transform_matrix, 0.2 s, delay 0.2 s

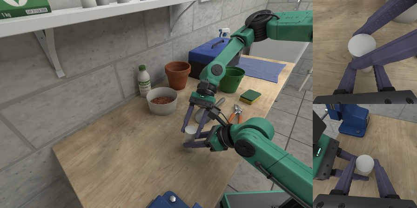R 504 -119 105, 44 62 -65, 81 -58 0, 40. L 505 -123 49, 62 -44 -65, -58 -82 0, 31. Camera 594 224 500, 4 -79 -61, -100 1 -8
right matrix: 0.379 0.814 0.440 0.504 0.533 -0.580 0.616 -0.119 0.756 0.001 -0.654 0.105; gripper: 0.040
left matrix: 0.528 -0.575 0.625 0.505 -0.373 -0.818 -0.438 -0.123 0.763 -0.001 -0.646 0.049; gripper: 0.031

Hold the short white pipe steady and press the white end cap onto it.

right matrix: 0.388 0.815 0.430 0.505 0.541 -0.579 0.609 -0.118 0.746 -0.004 -0.666 0.104; gripper: 0.030
left matrix: 0.528 -0.574 0.626 0.507 -0.373 -0.819 -0.436 -0.122 0.763 -0.003 -0.647 0.048; gripper: 0.022
